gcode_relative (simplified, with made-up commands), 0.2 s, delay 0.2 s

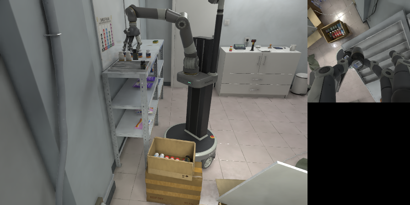R 516 -213 1272, 5 9 -99, 24 -97 -8, 29, tips 0 -31 176, 30 95 176, 0 22 178, -30 96 176. Base. Camera 1325 1140 1577, -53 -72 -46, -80 60 -3

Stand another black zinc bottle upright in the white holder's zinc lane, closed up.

G91 G1 X0.1 Y-0.2 Z-24.0 A0.1 B-0.2 C-0.2 S14.3
